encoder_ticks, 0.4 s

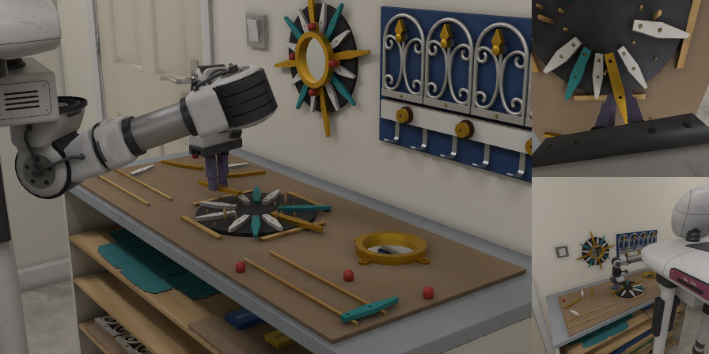R joints 39 109 -86 122 -72 83 152, 606 163 56, 0 0 -100, -94 -35 0, 18. Torso joints 574. Base. Camera 9 -1400 569, 40 87 -29, 91 -42 -3
2496,3284,1066,3442,1224,2993,3781,18,574,0,0,2048

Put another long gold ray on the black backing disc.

2493,3280,1055,3442,1214,2986,3783,0,574,0,0,2048
